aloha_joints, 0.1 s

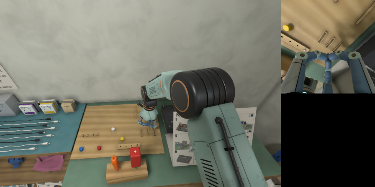R joints -16 43 86 -2 45 98, 537 156 98, -1 0 -100, 17 -99 0, 3, tips 0 -10 132, 9 5 132, -8 5 132. Torso joints 301. Base. Camera 55 208 762, 75 -1 -66, -2 -100 0
[-0.276, 0.750, 1.509, -0.038, 0.791, 1.705, 0.02, 0.000, -0.010, 0.132, 0.009, 0.005, 0.132, -0.008, 0.005, 0.132, 0.301, 0.000, 0.000, 0.000]

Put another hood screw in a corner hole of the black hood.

[-0.190, 0.797, 1.376, -0.028, 0.876, 1.758, 0.00, 0.000, -0.009, 0.131, 0.007, 0.004, 0.131, -0.007, 0.003, 0.131, 0.301, 0.000, 0.000, 0.000]
